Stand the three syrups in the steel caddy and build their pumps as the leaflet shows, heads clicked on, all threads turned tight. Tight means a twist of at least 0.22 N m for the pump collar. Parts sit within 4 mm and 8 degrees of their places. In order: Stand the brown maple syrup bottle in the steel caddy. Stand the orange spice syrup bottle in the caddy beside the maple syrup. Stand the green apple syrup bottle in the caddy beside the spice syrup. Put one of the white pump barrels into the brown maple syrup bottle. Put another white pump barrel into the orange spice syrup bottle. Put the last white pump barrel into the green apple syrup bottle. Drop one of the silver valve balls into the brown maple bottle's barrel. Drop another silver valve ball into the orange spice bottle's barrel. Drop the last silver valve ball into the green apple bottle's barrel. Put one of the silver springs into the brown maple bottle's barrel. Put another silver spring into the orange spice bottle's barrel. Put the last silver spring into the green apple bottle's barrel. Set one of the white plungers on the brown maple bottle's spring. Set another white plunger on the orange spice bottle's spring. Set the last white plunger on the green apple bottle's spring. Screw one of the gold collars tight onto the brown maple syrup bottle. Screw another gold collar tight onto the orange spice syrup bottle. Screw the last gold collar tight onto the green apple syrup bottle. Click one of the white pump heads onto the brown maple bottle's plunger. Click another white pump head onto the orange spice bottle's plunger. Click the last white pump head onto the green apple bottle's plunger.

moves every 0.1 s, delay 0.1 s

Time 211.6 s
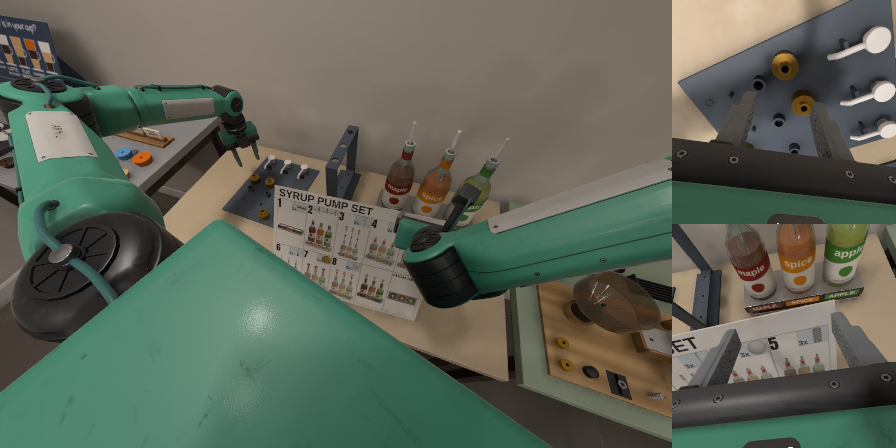C555 R547602323527559576594500467090e601507271 L419649421500600500582500558054e386557344 E535554

L498515502
L500507499
hold
hold
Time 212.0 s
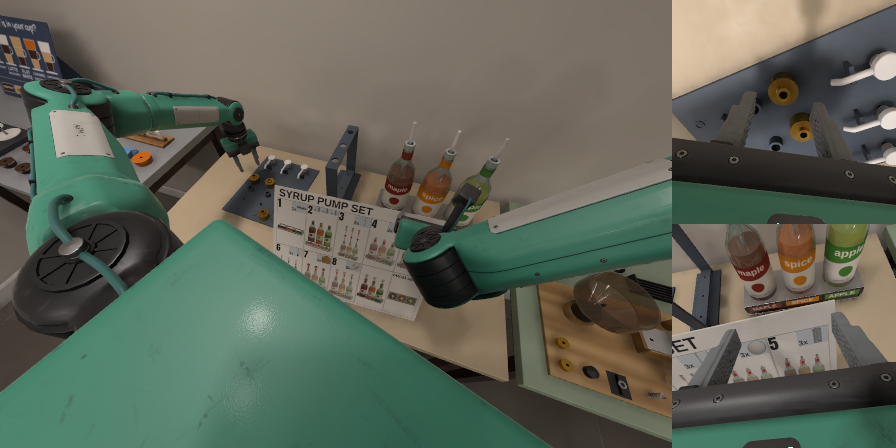C555 R547602323527559576594500467090e601507271 L418655423500600500581500558054e387559345 E535554

hold
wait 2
R500499498 L502498499
R501499497 L503498498
L502498498
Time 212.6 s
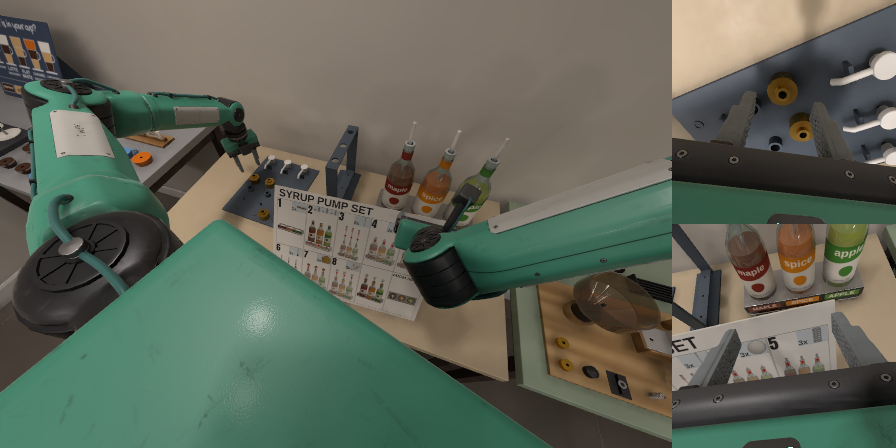C555 R547602322527559576594500467090e601507271 L418655423500600500581500558054e387559345 E535554

hold
L500498499
hold
L501501498
L501506496499500500500
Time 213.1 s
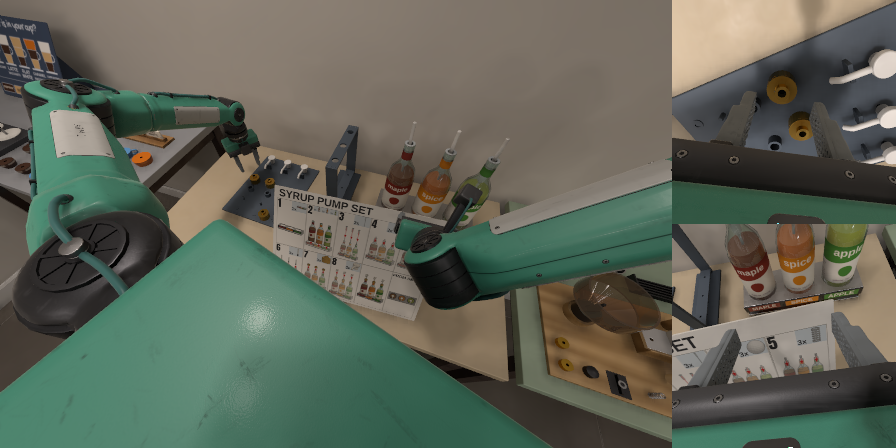C555 R548602322527559576594500467090e601507271 L419655423500600501581500558054e387559345 E535554

L501513495
L501522497
L501526498e513506510
L500525498e513505509
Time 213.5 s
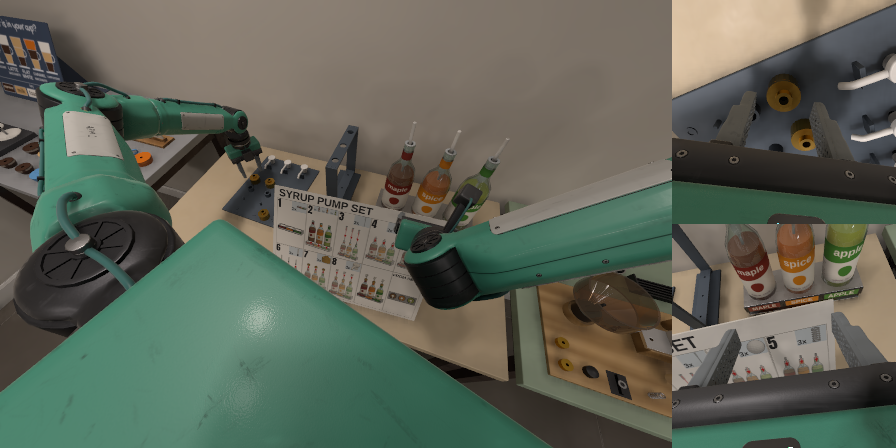C555 R548602322527559576594500467090e601507271 L419665422500600499581501558054e391561348 E535554

L501520499
L500516498
L500510499
L499504499
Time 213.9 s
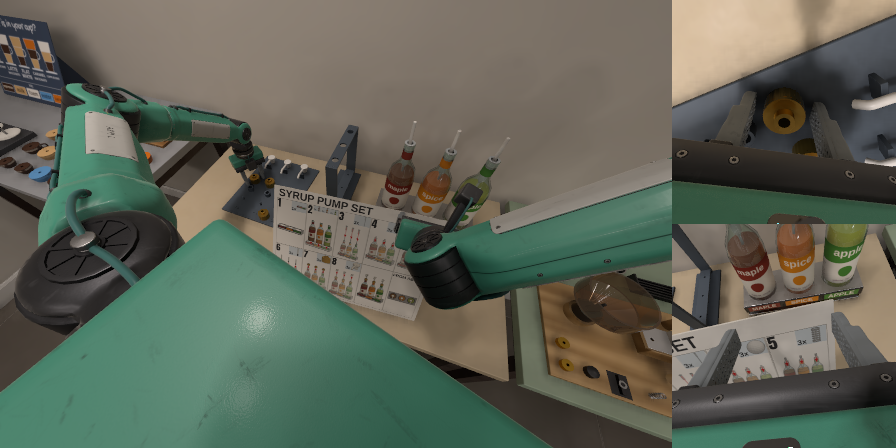C555 R547602322527559576594500467090e601507271 L419672422500600499581501558054e394563350 E535554

hold
hold
L500500499
L500498499
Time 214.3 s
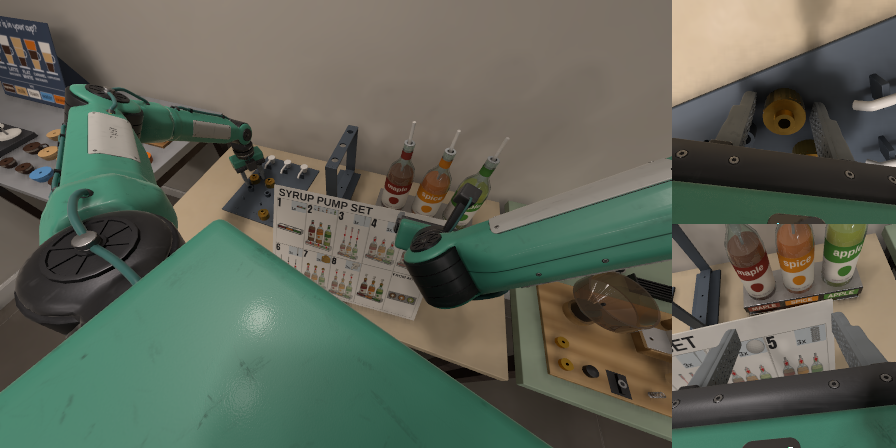C555 R547602322527559576594500467090e601507271 L419672422499600499581501558054e394563351 E535554

L500497499
hold
hold
hold
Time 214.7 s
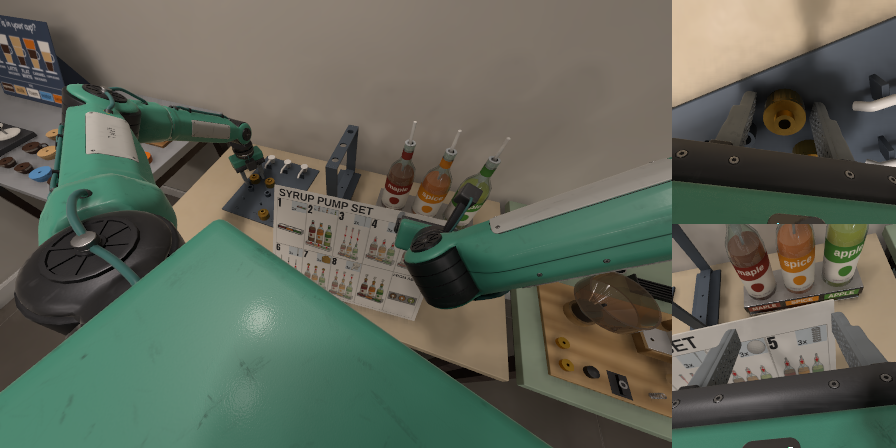C555 R547602322527559576594500467090e601507271 L419671422500600499581500558054e394563350 E535554

L500498499
L500498499501500500460
L500499499500500500460
L500499499500500500460
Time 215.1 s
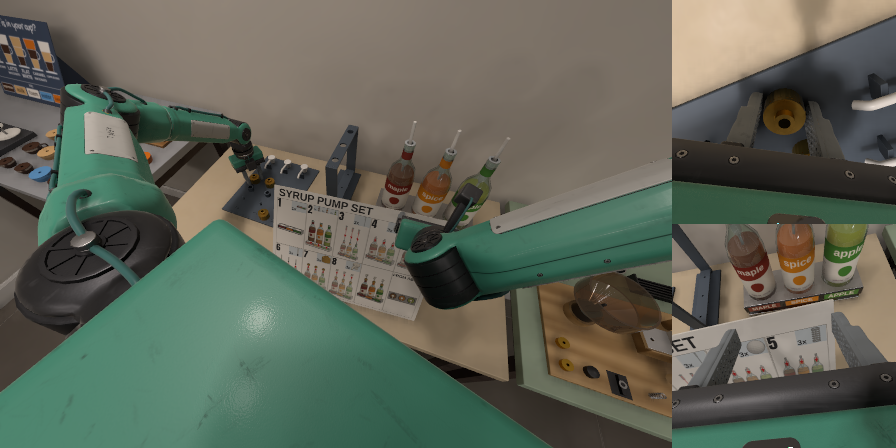C555 R548602322527559576594500467090e601507271 L419671422500600500581500558037e394563350 E535554

L500498499500500500490
R500498499 L500497498500500500490
R500492499 L500492499500500500490
R500486501 L501483498
R499480509 L506470497500499500500
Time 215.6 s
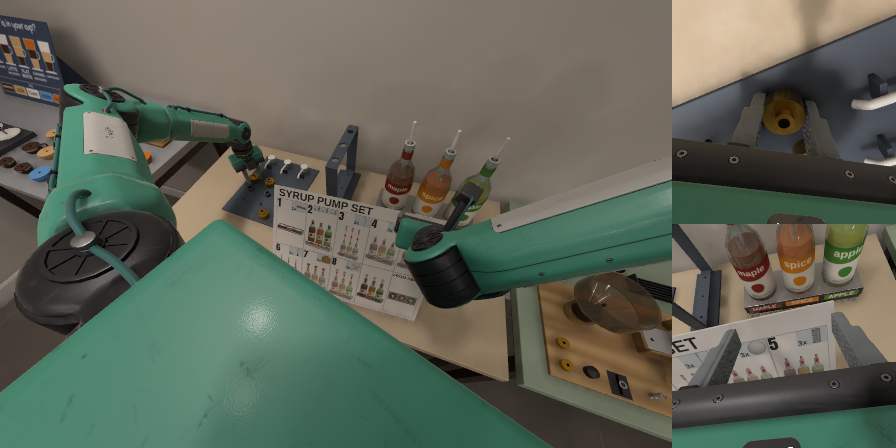C556 R547600322527559576594500467090e601505269 L419669422500600500581500558036e392562349 E535554

R498478520 L514459495500498500500
R496489535 L527457491500496500500
R494503548 L540460488500494500500
R493511556e484518522 L548464486499493500500e505489505
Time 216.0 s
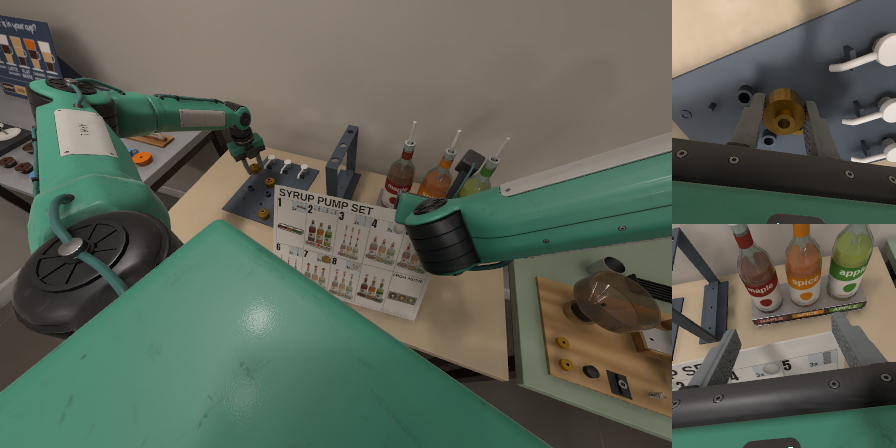C555 R546594335527559576594500467090e599504271 L427653420500600500578500562036e388557346 E535554

R493514556e482521523 L551467485499492500500
R493513551e484522522 L551467485500492500500
R494511544e485521519 L551467484500492500500
R496507531 L551468484499492500500
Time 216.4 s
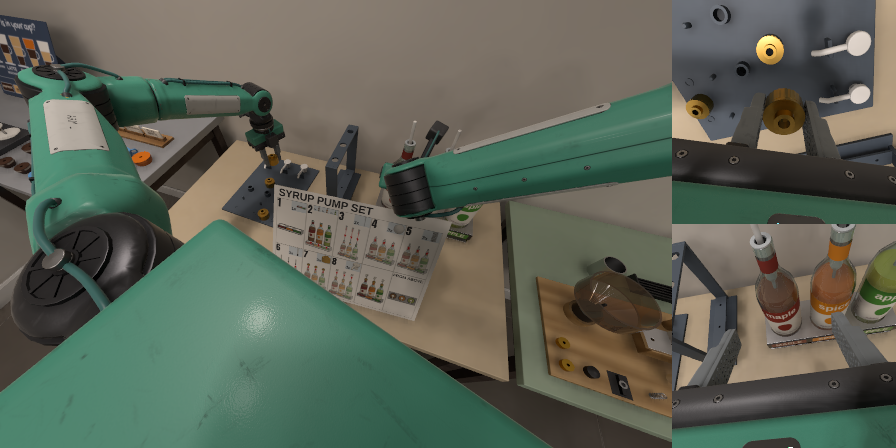C556 R543600358527559576594500467090e592513279 L449639414500600500570500571036e392553348 E535554

R498505517501499500500 L551468484499492500500
R499502507 L551467484500493500500
L551467484500493500500e527486516
L551468484499492500500e530483516
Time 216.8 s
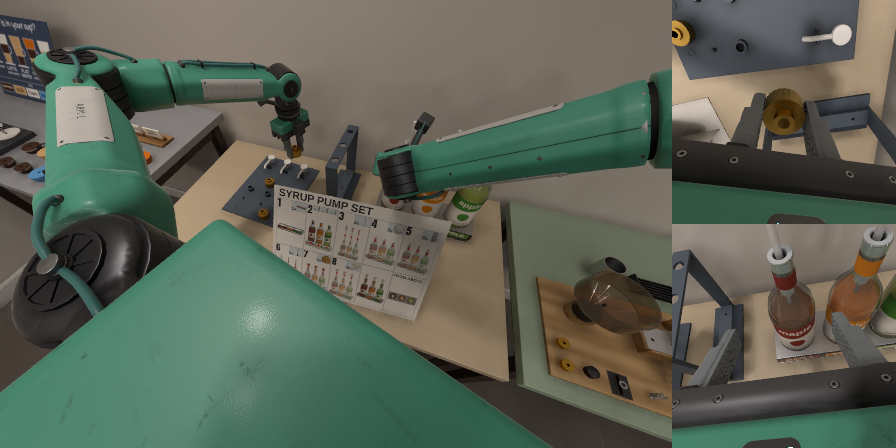C556 R542602366526559576595500468090e590515281 L472625407500600500562500579036e401548354 E535554

L552468485500492500500
L551469485500492500500
L551468484500492499500
L550468484500492499500
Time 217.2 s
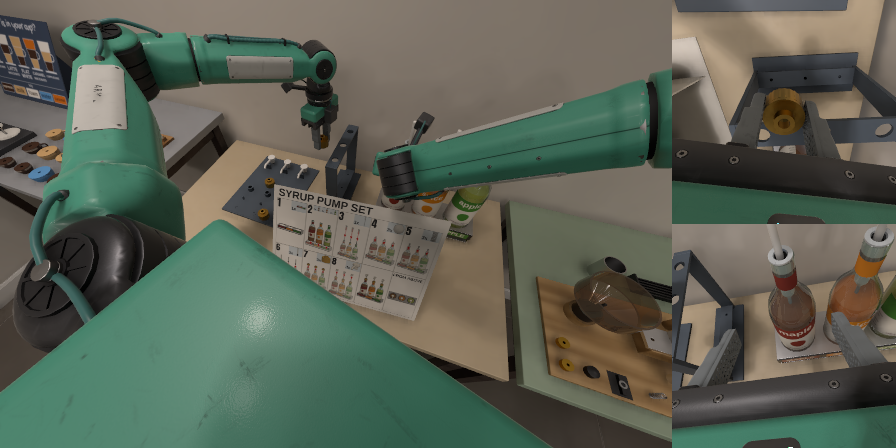C556 R541602366526559576595500468090e590515281 L494611402499600500551500586036e415541360 E535554

L551467485500492500500e541482511
L552467485500493500500e543480509
L551468485500493500500e544482507
L551468484500492500500e546483505
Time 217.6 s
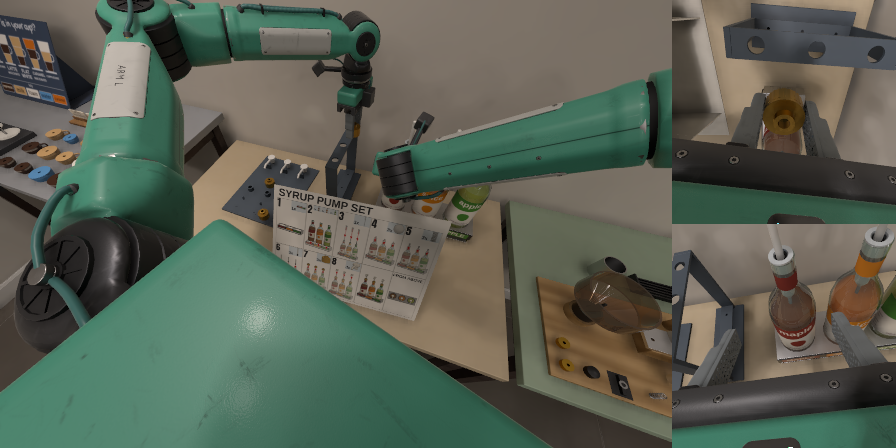C556 R541602366526559576595500468090e590515281 L517598396500600500541500591036e432533364 E535554

L550469484500492500500e546485503
L545472486500493500500e543485500
L540474488500494499500
L528481491500496499500
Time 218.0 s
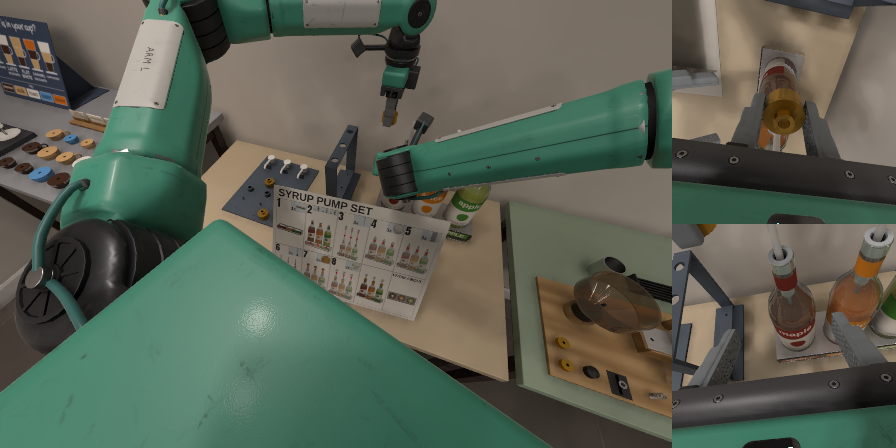C556 R541602366526559576595500468090e590515281 L537585390499600500530501595036e450526364 E535554

L516489494500498500500
L507495496500499500500
L502498498
hold
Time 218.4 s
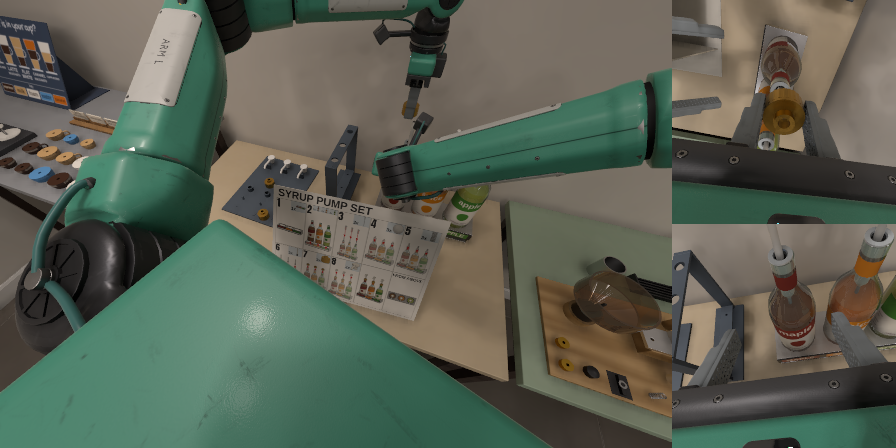C556 R541602366526559576595500468090e590515281 L544581388500600499527501596036e454525364 E535554

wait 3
L500499498
R500499499
L500499498
hold
L500499498
hold
L502500497
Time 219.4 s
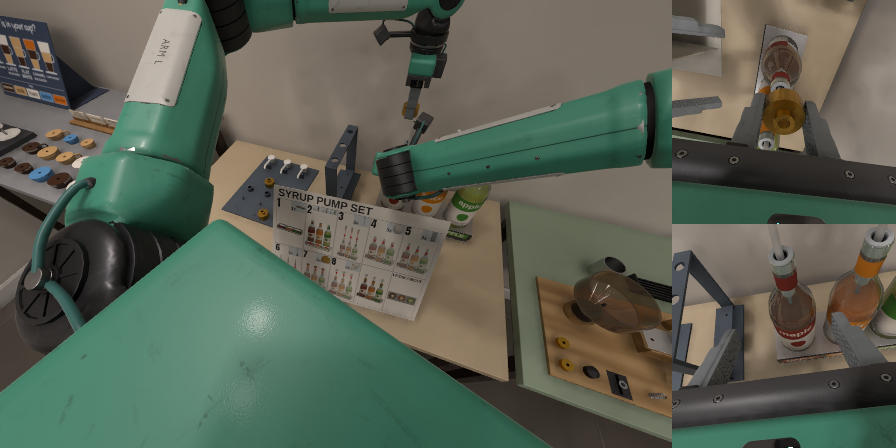C556 R541602366526559577595500468090e590515281 L544581388500600500527501596036e454525364 E535554

L505502496
L508504495
L509505495
L507504496
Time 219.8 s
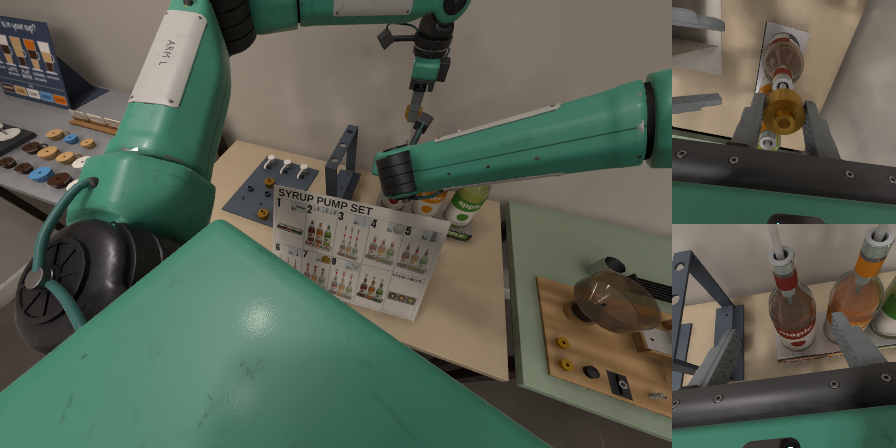C556 R541602366526559577595500468090e590515281 L547583387500600499527501596036e457526364 E535554

L503504497
L501505498
L500508498
L500511498
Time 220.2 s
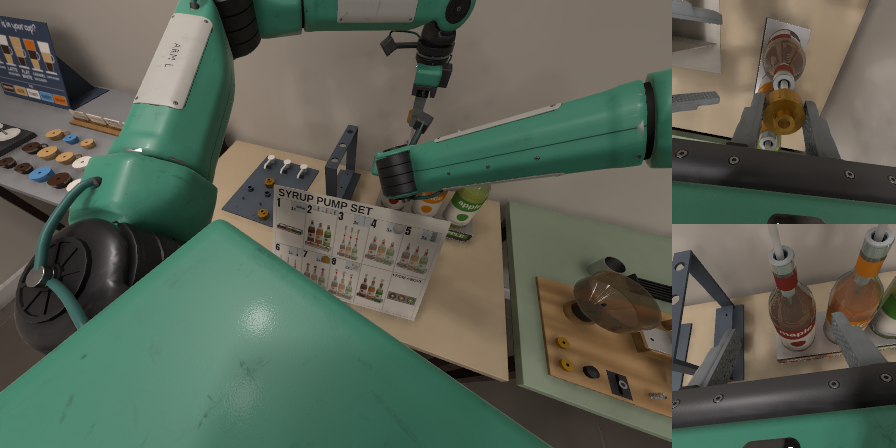C556 R541602366526559577595500468090e590515281 L548586387500600500527500596036e458527365 E535554

L500512499
L500511499
L500511498
L500512498e503504501
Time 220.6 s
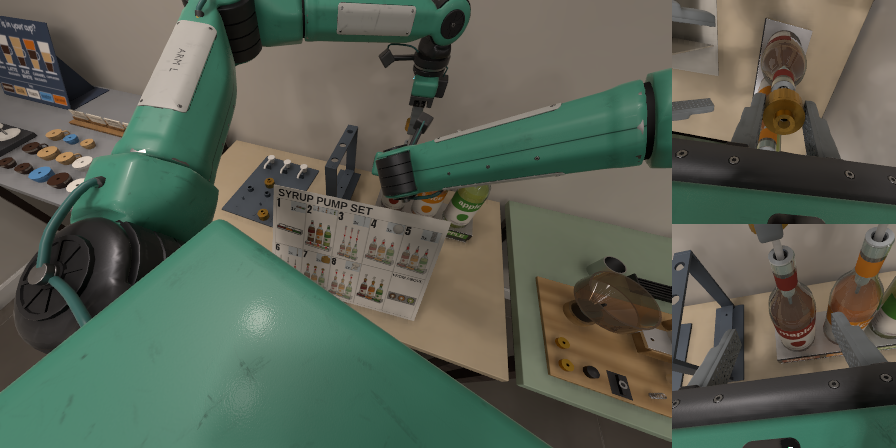C556 R541602366526559577595500468090e589515281 L548592387500600500527500596036e458530365 E535554

L501514498
L502513498
L502512498
L502508498
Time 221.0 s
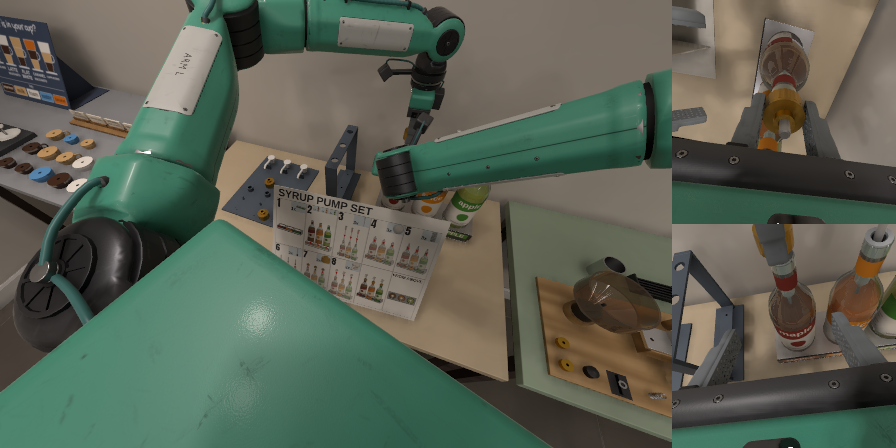C556 R541602366526559577595500468090e589515281 L548598386500600499527501596036e458532366 E535554

hold
hold
hold
hold
hold
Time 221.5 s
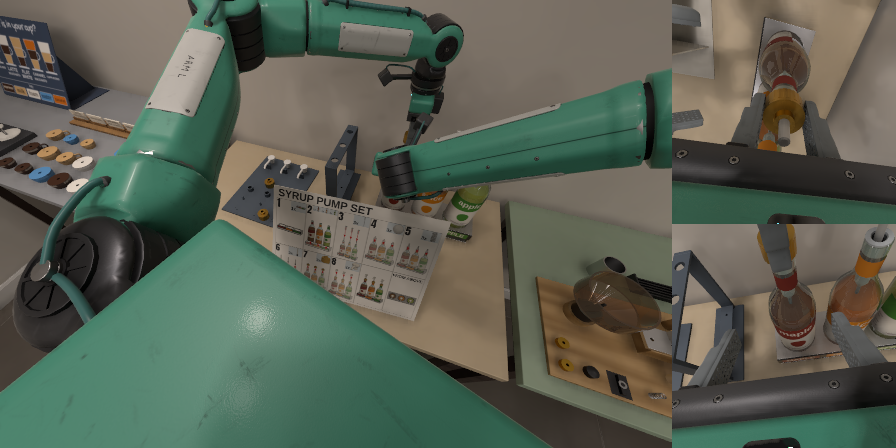C556 R541602366526559577595500468090e589515281 L548599386500600500527500596036e459532366 E535554

L501499498
hold
hold
L501501499
L500504499
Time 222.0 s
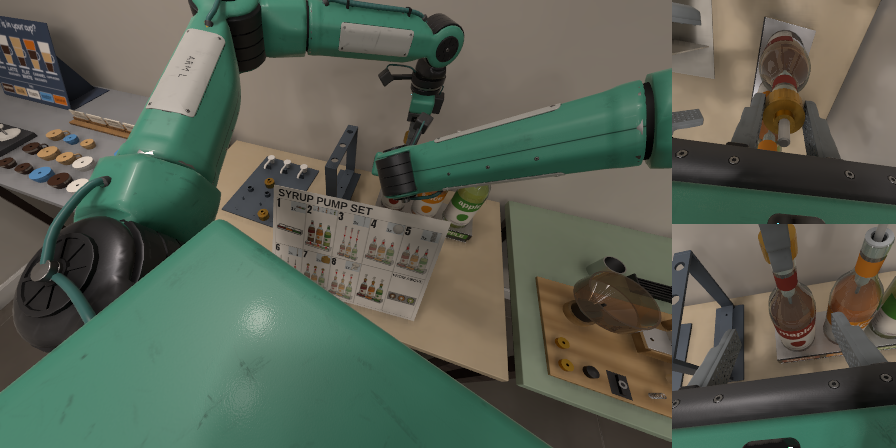C556 R541602366526559577595500468090e589515281 L549600386500600500527500596036e459533366 E535554

L500505498
L500504498
hold
hold
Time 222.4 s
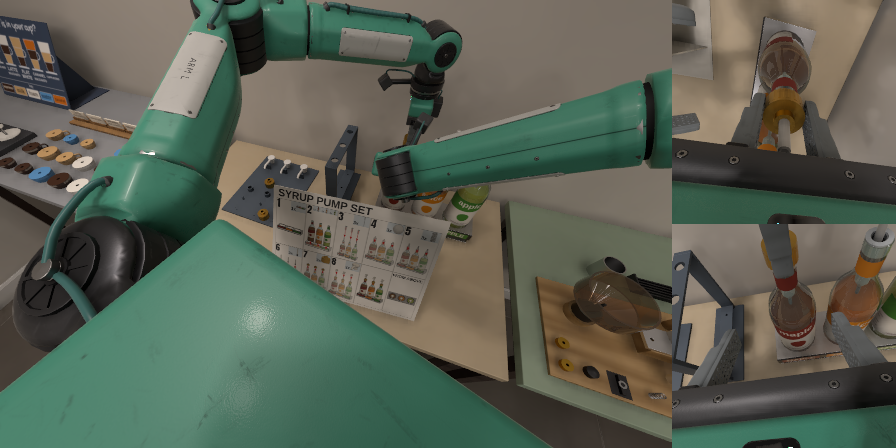C556 R541602366526559577595500468090e589515281 L549602386500600500527500596036e459534366 E535554

hold
L500501499
L500503499500503500500
L500502498500523500500
L500500498500545500500e502506501
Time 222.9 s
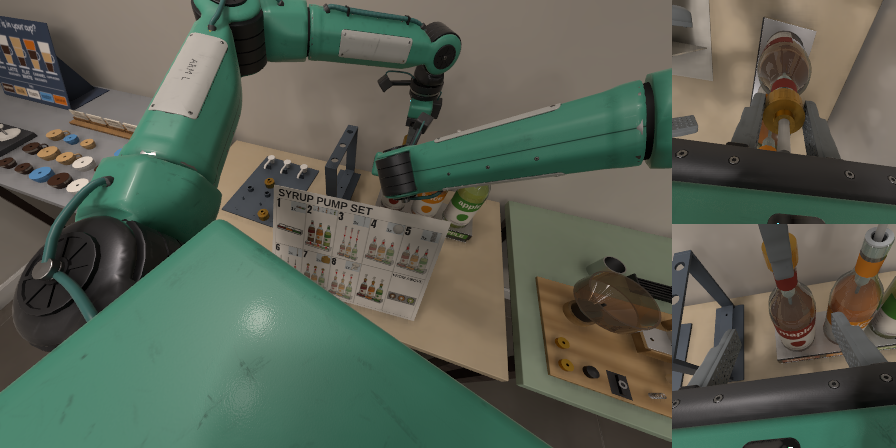C556 R541602366526559577595500468090e589515281 L549603386500600500533500594037e459535367 E535554

L500500498500555500500
L500500498500556500500e502506501
L500500498500557500500
L500500498500557500500
